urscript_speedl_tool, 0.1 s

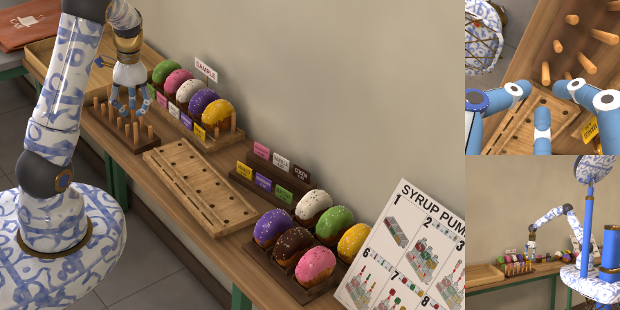R -229 1036 1531, -1 100 0, 82 1 58, 25, tips 0 -21 147, 18 10 147, -18 10 147. Base. Camera 1170, 2 61 79, 100 -3 0

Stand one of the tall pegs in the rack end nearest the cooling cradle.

speedl(in_tool([0.007, 0.001, 0.036, -0.03, 0.01, 0.02]), a=5)
rq_move(210)
set_thumb([0.000, 0.000, 0.000])
set_index([0.000, 0.000, 0.000])
set_middle([0.000, 0.000, 0.000])
set_base([0.000, 0.000, 0.00])
